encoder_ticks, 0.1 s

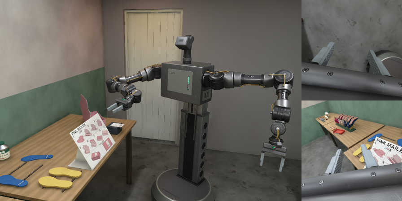R joints 74 31 -85 117 -23 -88 110, 648 -136 365, 97 -4 -24, -4 -100 0, 45. L joints 62 109 -103 103 -32 0 91, 236 692 139, 29 4 -96, 13 -99 0, 81. Torso joints 743. Base. Camera 1464 922 816, -71 -64 -28, -67 74 1
2892,2404,1080,3383,1783,1043,3294,45,2752,3290,876,3223,1679,2048,3082,81,743,0,0,2048

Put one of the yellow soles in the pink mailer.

2892,2406,1079,3386,1783,1042,3296,45,2752,3292,876,3226,1679,2046,3082,81,743,38,-2,1962
